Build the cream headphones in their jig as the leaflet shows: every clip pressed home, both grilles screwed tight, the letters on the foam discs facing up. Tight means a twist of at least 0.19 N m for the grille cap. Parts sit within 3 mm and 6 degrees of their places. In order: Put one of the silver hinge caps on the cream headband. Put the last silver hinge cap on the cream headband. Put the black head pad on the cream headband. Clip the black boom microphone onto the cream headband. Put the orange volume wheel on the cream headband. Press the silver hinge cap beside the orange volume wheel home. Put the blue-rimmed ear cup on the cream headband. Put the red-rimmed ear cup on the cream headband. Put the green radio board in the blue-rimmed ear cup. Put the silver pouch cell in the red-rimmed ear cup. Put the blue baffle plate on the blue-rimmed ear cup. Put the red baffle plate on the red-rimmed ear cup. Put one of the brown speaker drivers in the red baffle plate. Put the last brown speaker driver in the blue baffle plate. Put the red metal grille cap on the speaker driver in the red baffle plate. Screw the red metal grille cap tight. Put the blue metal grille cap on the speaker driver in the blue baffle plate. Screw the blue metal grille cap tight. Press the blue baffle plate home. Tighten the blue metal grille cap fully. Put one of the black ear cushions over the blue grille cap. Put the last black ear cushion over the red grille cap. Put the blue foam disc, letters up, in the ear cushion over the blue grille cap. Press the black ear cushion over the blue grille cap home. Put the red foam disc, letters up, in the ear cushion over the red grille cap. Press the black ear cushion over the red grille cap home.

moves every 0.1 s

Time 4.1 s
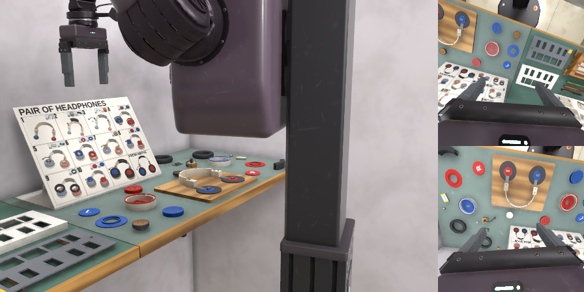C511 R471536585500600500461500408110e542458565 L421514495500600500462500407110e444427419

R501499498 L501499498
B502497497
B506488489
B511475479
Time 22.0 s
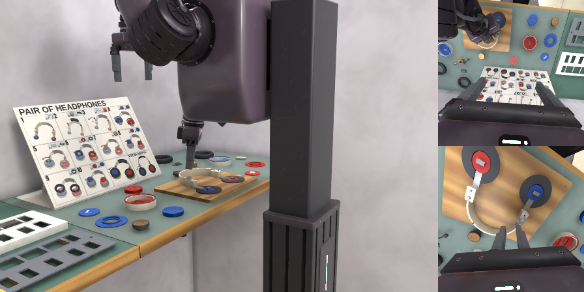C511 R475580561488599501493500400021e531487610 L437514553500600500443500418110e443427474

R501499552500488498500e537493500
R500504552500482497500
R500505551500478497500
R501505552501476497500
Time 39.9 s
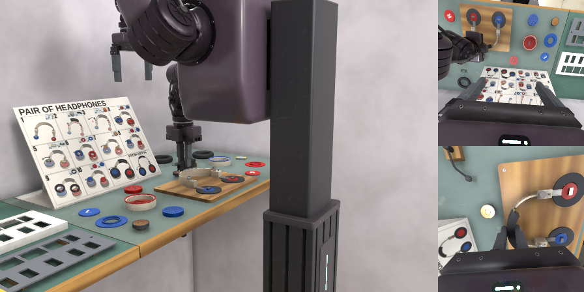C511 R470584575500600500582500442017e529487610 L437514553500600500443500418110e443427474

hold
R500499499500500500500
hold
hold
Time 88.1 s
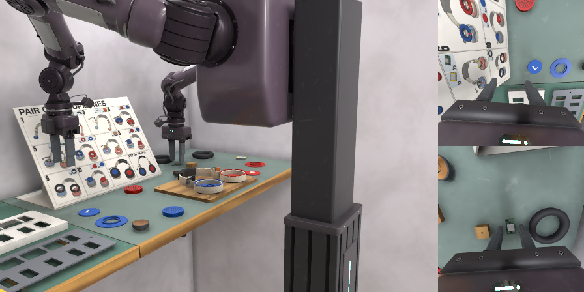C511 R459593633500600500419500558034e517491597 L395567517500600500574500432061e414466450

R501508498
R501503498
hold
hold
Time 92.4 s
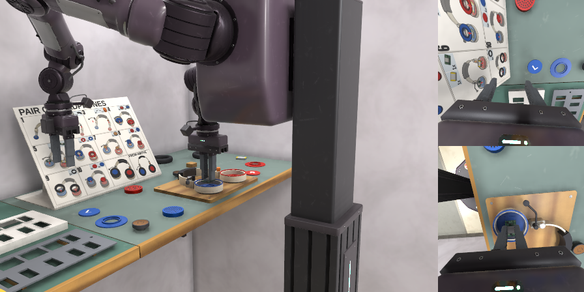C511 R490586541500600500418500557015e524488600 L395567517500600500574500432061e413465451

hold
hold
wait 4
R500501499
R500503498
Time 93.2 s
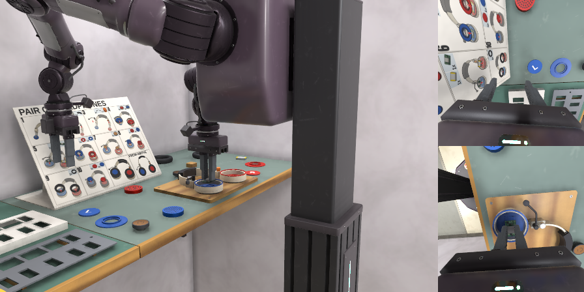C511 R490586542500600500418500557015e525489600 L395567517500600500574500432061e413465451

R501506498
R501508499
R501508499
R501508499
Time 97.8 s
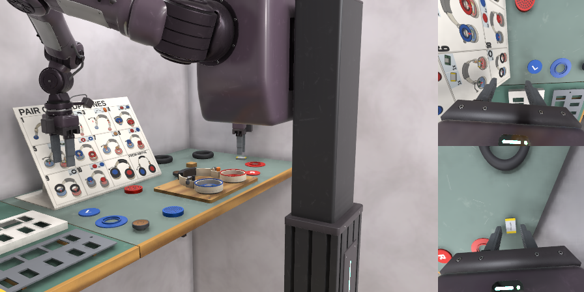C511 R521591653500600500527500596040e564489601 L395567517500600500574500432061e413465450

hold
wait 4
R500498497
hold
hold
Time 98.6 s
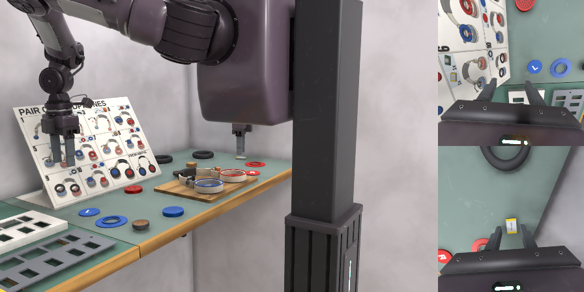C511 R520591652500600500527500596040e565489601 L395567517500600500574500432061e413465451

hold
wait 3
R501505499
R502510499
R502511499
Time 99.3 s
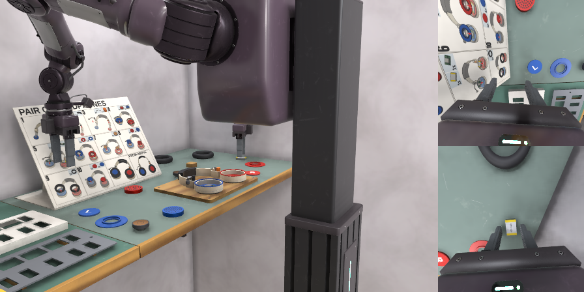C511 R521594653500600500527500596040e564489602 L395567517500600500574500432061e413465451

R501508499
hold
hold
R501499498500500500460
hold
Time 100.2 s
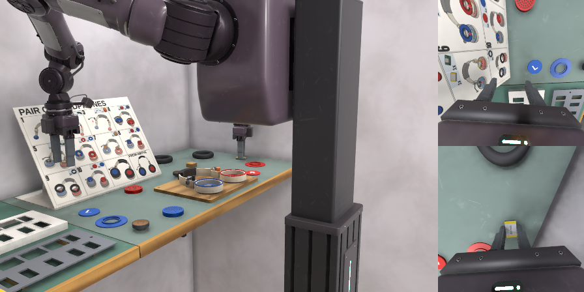C511 R521596653500600500527500596023e563490602 L395567517500600500574500432061e413465451

hold
hold
R499492492
R498486483
R496485469500505500500
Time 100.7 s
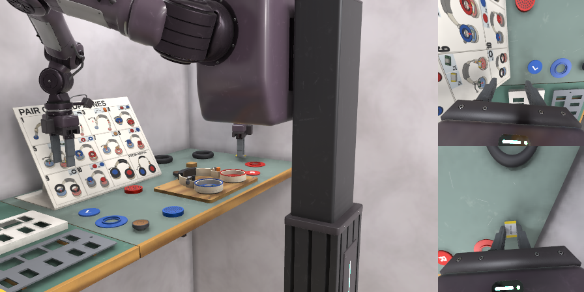C511 R520593648500600500528500596023e566489601 L395567517500600500574500432061e413465451

R495488457500511500500
R494490450500520500500
R494492448499530500500
R493493448499539500500
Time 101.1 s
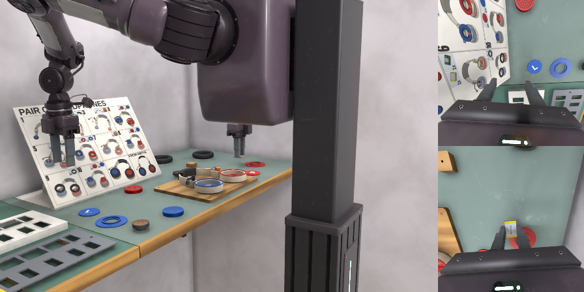C511 R517589627500600500560500580023e577489597 L395567517500600500574500432061e413465451

R493493448499546500500
R493493448499549500500
R493493449500550500500
R494493449500550499500
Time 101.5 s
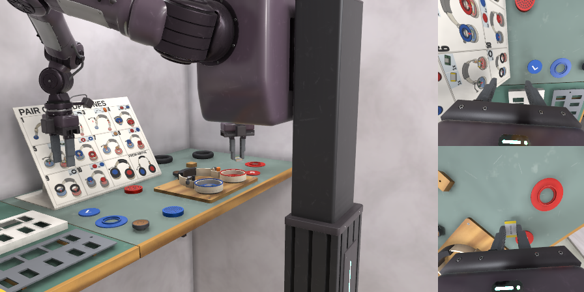C511 R514586604500600501598500518023e582489595 L395567517500600500574500432061e413465451

R493493450499548500500
R493494450499544500500
R493494449500540500500e486498507
R493495449500532500500e480497510
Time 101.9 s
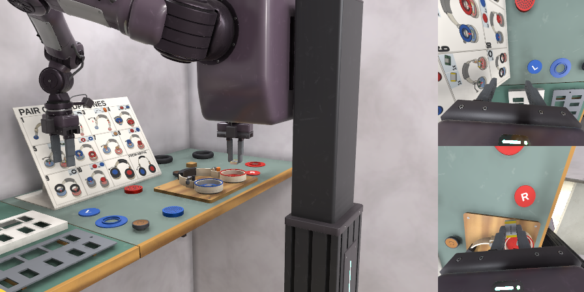C511 R512583585500600500592500462023e580489596 L395567517500600500574500432061e413465451

R494496452499522500500e477498511
R495500463499512500500
R497503475500505500500
R499506486
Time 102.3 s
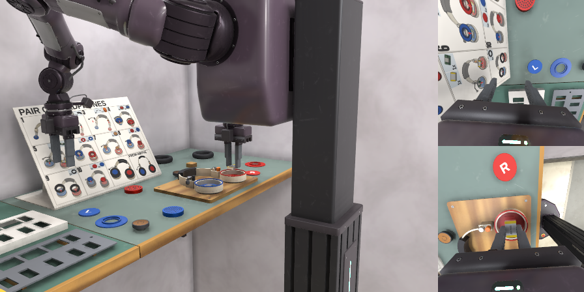C511 R509584568500600500582500443023e571489600 L395567517500600500574500432061e413465451

R500506495
R501504499
hold
hold
hold
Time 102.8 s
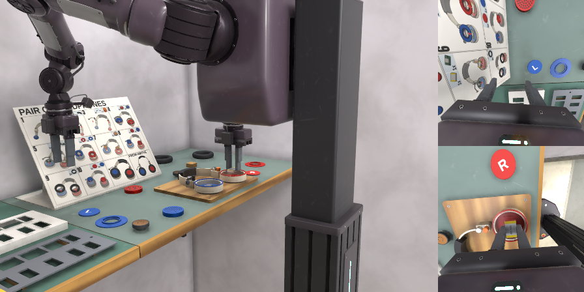C511 R509586568500600500582500443023e570490600 L395567517500600500574500432061e413465451

hold
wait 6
R499501500
R499503500
R500506499
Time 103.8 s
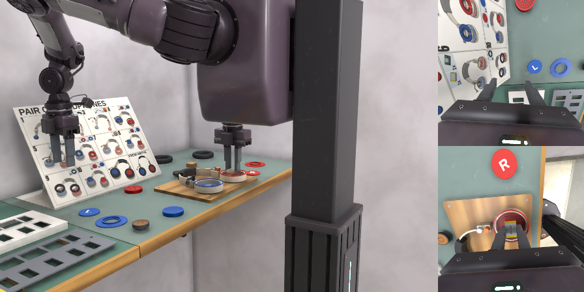C511 R509586569500600500582500443023e569490600 L395567517500600500574500432061e413465451

R501508499
R501508499
R500508499
R500507499
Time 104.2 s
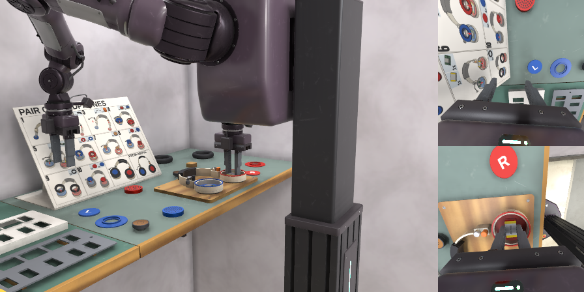C511 R509590569500600500582500443023e568491600 L395567517500600500574500432061e413465451

R500506498
hold
hold
hold
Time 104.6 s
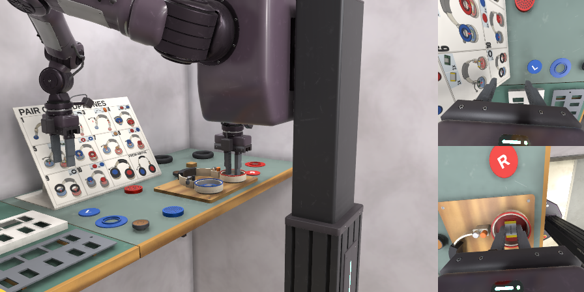C511 R509591569500600501582501443023e568491600 L395567517500600500574500432061e413465451

R500503499
R500501499499500500514
R500501499499500500509
hold
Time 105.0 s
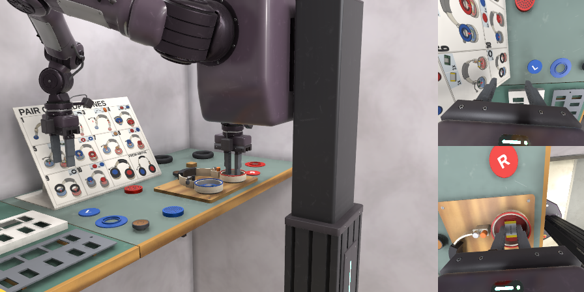C511 R509591569500600500582500443030e568491600 L395567517500600500574500432061e413466451

hold
hold
hold
hold
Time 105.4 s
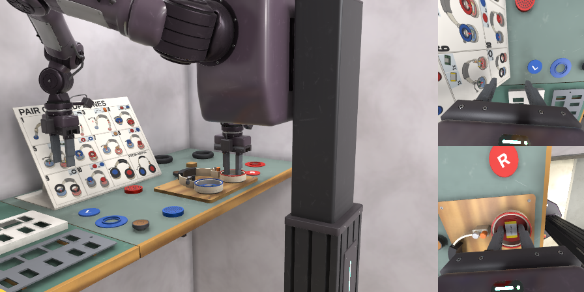C511 R509591569500600500582500443032e568491600 L395567517500600500574500432061e413465451

hold
hold
R501491500 L507503494
R502482503 L515507488
R505478511 L524512480
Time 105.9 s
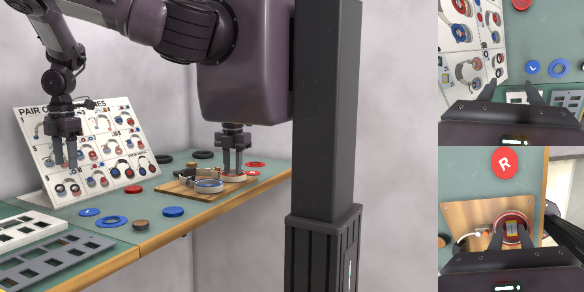C511 R509589569500600499582500443032e570490600 L397568516500600500574500432061e413466448

R509478520500497500529 L531516474
R511482528500491500500 L536519471
R513488532500485500500 L537520471
R513493534500477500500 L537520471
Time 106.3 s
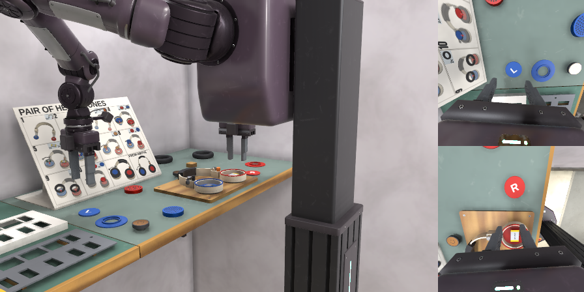C511 R513580579500600499587500451037e583489595 L411575505500600500574500432061e411469439

R512496535501470500500 L537520471e496517483
R512497535501467500500 L534521472e495526482
R513497534501468500500 L529520475e496527485
R513497533501475500500 L520517482e498518492
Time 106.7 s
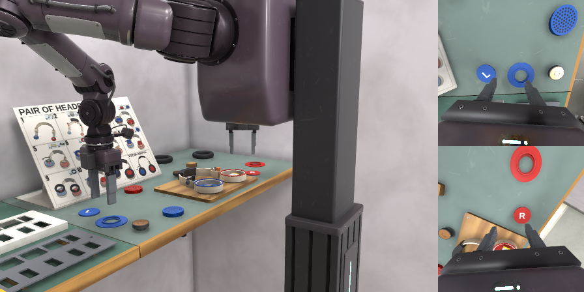C511 R519579597500600500600500499061e589489591 L428585492500600500574500432061e409478431

R512497531500482500500 L513514489
R509498525500489500500 L507510495
R507499517 L502506498
R504499510 L500503499
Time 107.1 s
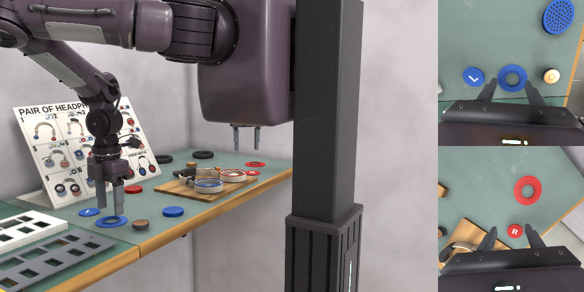C511 R523578609500600499599500517061e591490590 L431590490500600500574500432061e409481431

R503499505
hold
hold
R500499499
hold
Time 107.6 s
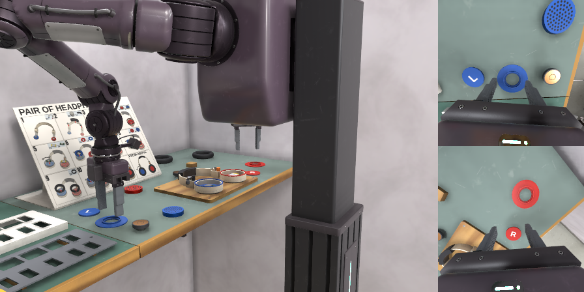C511 R524578610500600499599500517061e591490589 L431591490500600500574500432061e409482431

hold
hold
L499500498
L499501497
hold
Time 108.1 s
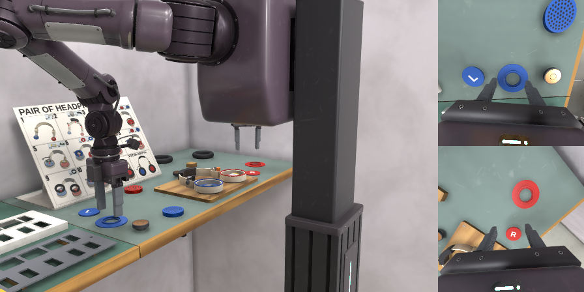C511 R524578610500600500599500517061e591490589 L431591489500600500574500432061e409482431

L500500498
hold
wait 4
L502505498
L503511497
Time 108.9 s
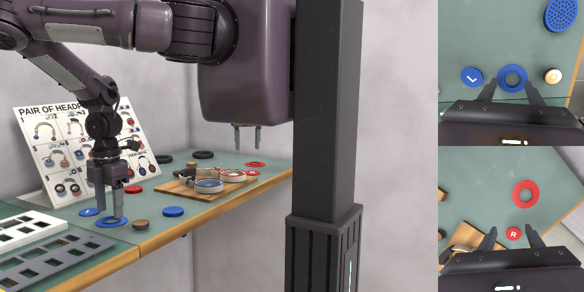C511 R524578610500600500599500517061e591490589 L431593489500600500574500432061e409482431

L503511497
L502508498e499511502
L500505498
L500502498
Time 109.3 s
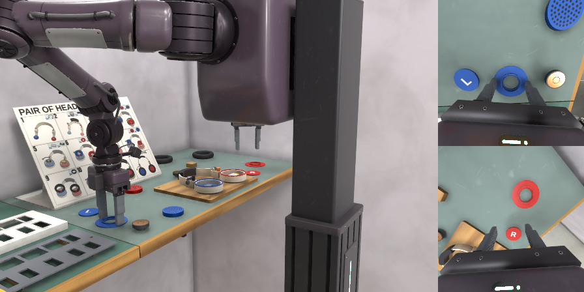C511 R524578610500600500599500517061e591489590 L432596489500600500574500432061e409486431

hold
L501499500500500500460
L500499499500500500460
L500499499500500500460
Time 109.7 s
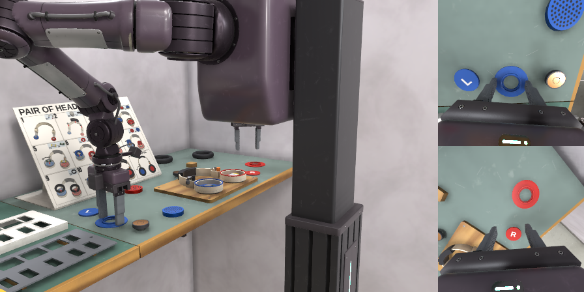C511 R524578610500600500599500517061e591489590 L432596489500600500574500432059e409486431

hold
L500500499500500500460
L500500499500500500490
L500500498500500500490
L501500498500500500490
hold
L500500499
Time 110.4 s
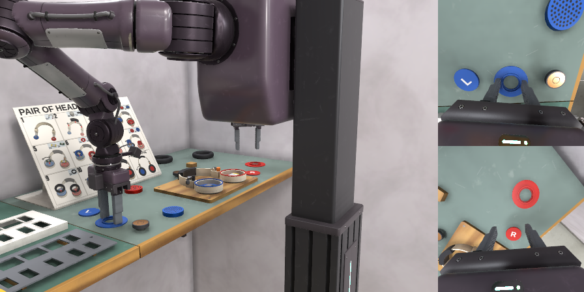C511 R524578610500600500599500517061e591489590 L432596489500600500574500432045e409486431

hold
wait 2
L503492501
L507484505
L517481514
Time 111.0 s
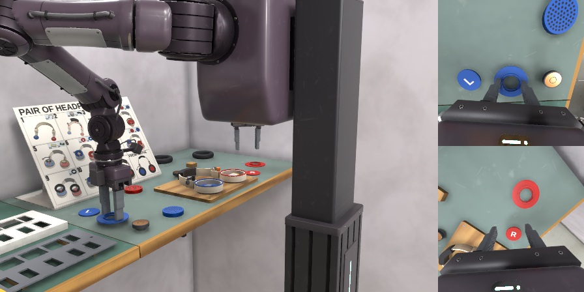C511 R524578610500600500599500517061e591489590 L432593489500600500574500432045e409484432

L528482523
L535485530
L538489532
L538491532
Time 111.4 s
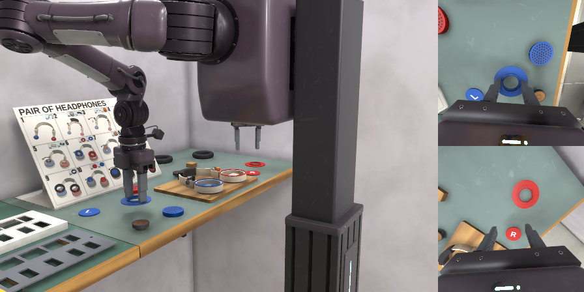C511 R524578611500600500599500517061e591489590 L447586503500600499574500432045e410484449

L538492532e513501548
L538492532e517500548
L538491533501500500500e520500546
Re498499502 L538491533
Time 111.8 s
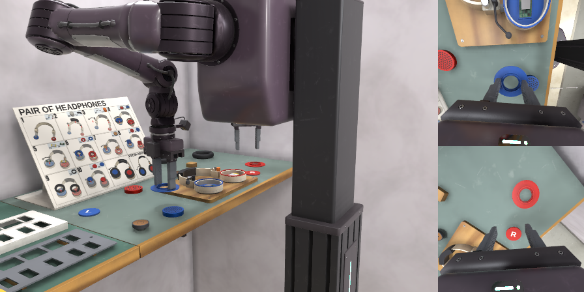C511 R524578610500600500599500517061e591489589 L463582518500600500574500432045e417484470

L538493532
L538493532e532491542
L538493532e534487539
L535497530
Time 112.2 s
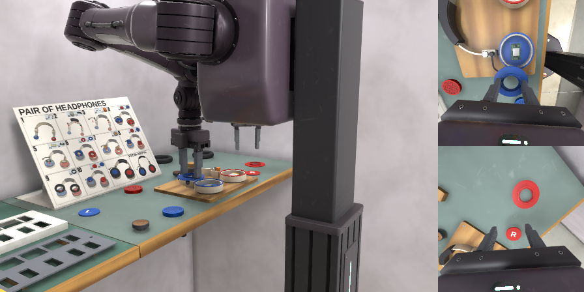C511 R524578610500600500599500517061e591489589 L480580533500600500574500432045e430481488

L531502526
L521507517
L511511508
L503510503
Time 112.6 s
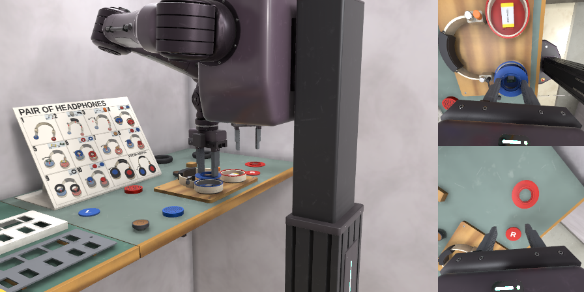C511 R524578611500600500599500517061e591490590 L490583541500600500574500432045e439484496

L500506500
L500503498
hold
hold
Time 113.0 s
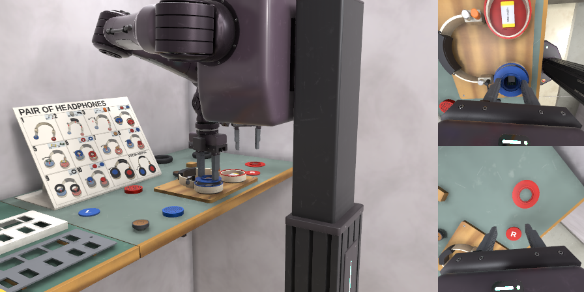C511 R524578610500600500599500517061e591490590 L490585542500600500574500432045e440485496

hold
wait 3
L501500499
L501502499
L501505498
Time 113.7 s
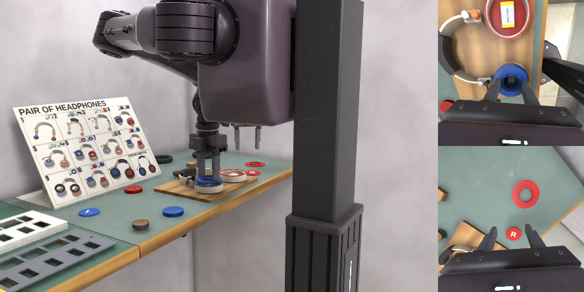C511 R524578610500600500599500517061e591490590 L490585542500600500574500432045e440486497

L500506498
L500506499
L501506499
hold
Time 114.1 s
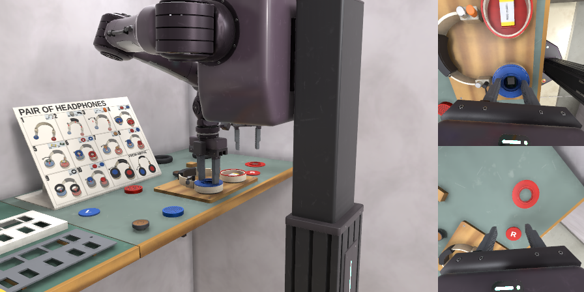C511 R524578610500600500599500517061e591490590 L490587542500600500574500432045e440487497

hold
L500503499
hold
hold
L500502499
L500501499500500500514
L500500499500500500509
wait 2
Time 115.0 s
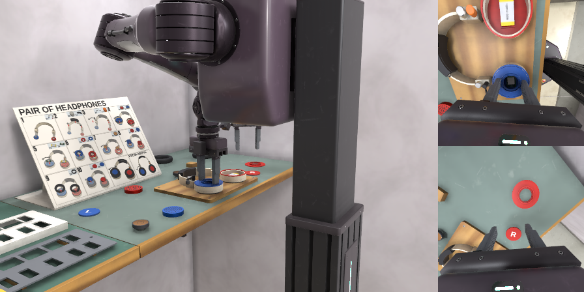C511 R524578610500600500599500517061e591490590 L490587542500600500574500432045e440487497

hold
hold
hold
hold
R504502505 L499492496
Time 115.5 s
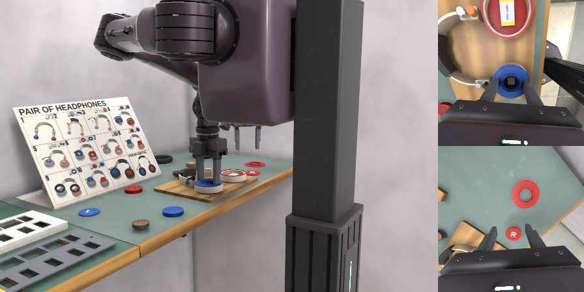C511 R524578610500600500599500517061e591490590 L490588542500600500574500432054e440487497

R507506513 L497485491
R512510521 L491483480
R515514528501499500500 L483485468500499500503
R515515529 L479489460
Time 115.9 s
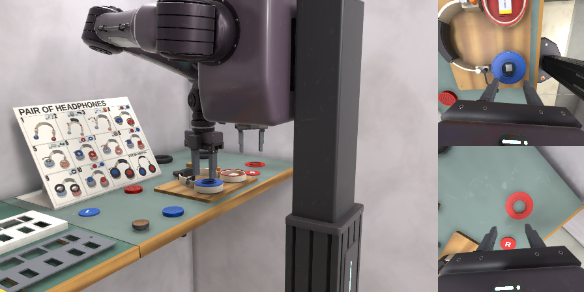C511 R529583620500600500599500517061e591490590 L486581534500600500574500433054e433483491

R513515525 L477493457500500500500
R509513517 L477496455
R506511509 L477497455
R503508503 L477497456
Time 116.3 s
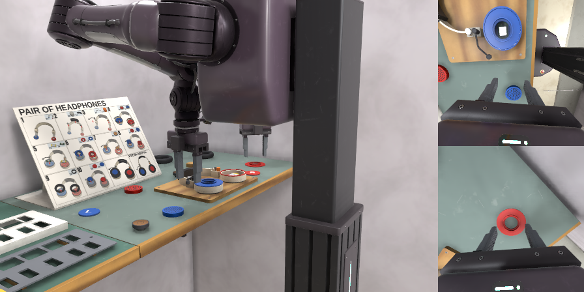C511 R533589628500600500598500517061e589490591 L476579515500600500574500433057e420480476

R501505500 L477497456
L479497459
L482498464e487493465
L486499473
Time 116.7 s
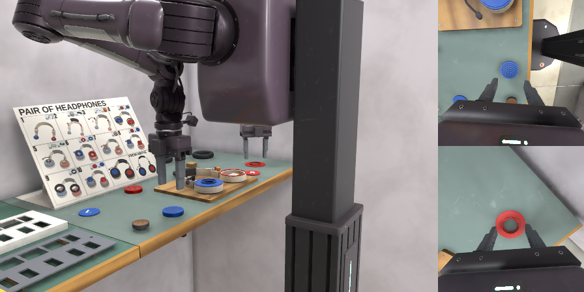C511 R533591629500600500598500517061e588490591 L467578497500600500574500433057e413478458

L491499482
L495500489
L497500493
L498500496
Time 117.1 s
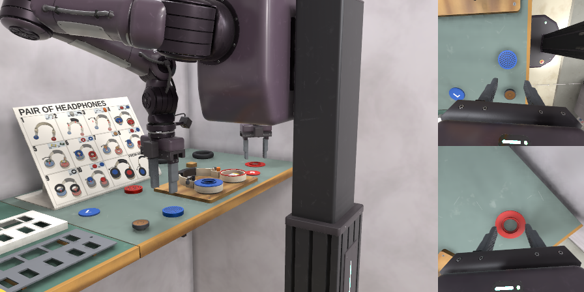C511 R533591629500600500598500517061e588489591 L464578492500600500574500433057e411477452

hold
hold
hold
hold
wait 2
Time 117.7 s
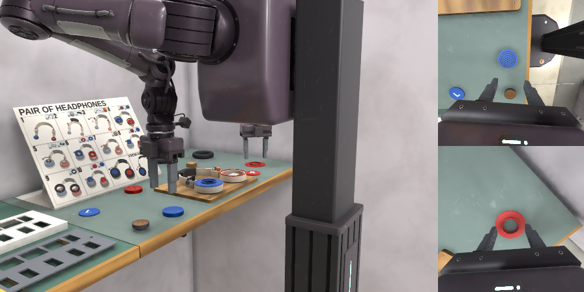C511 R533591629500600500598500517061e588489591 L464578492500600500574500433057e411477451

R500505498
R499511497
R500511497
R501508498
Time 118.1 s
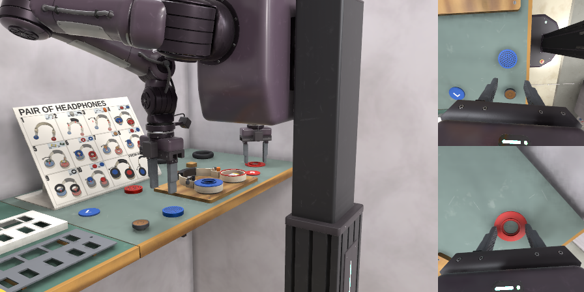C511 R533595628500600500598500517061e587490592 L463578492500600500574500433057e411477451

R500504499
R500500499
hold
R500499499500500500460
R500499499500500500460
R500499499500500500460
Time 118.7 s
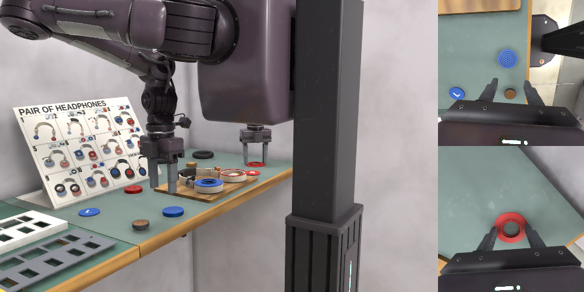C511 R533596628500600500598500517061e586490593 L464578492500600500574500433057e411477451

hold
R501499498500500500460
R501499498500500500490
R500499499500500500490
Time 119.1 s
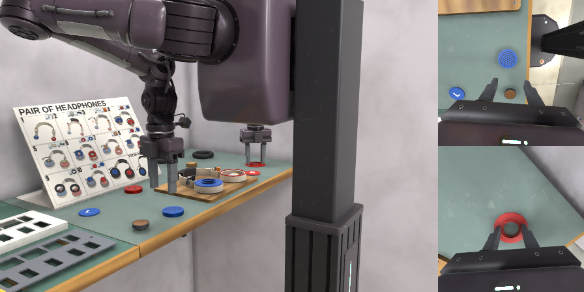C511 R533596628500600500598500517045e586490593 L464578492500600500574500433057e411477451

R500499499500500500490
hold
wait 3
R498492493
R495486485
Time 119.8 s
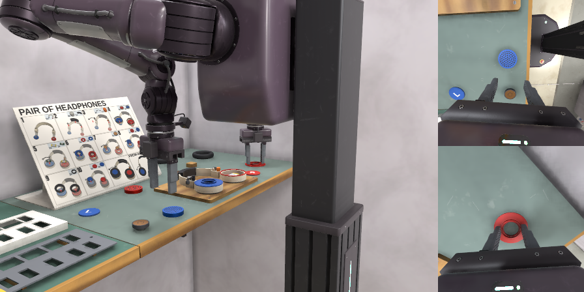C511 R532595627500600500598500517045e587490592 L464578492500600500574500433057e411477451

R489484471
R485486459
R481487453
R481489450
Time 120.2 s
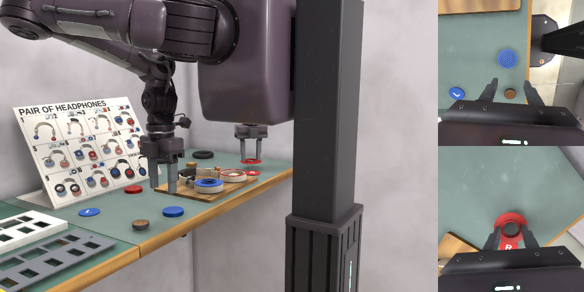C511 R526589612500600500598500517045e590489590 L464578492500600500574500433057e411477451

R480489450
R480490450
R481490449
R480490450500499500500
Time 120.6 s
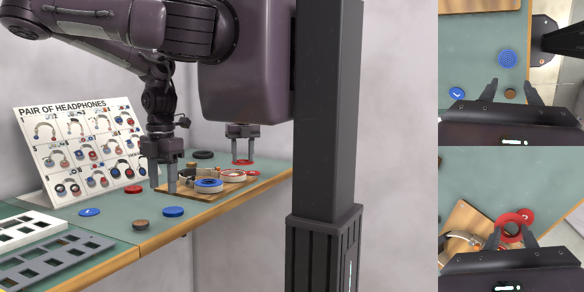C511 R517584590500600500599500517045e586489593 L464578492500600500574500433057e411477451

R481492452
R483494455e467500516
R487499466
R491503478
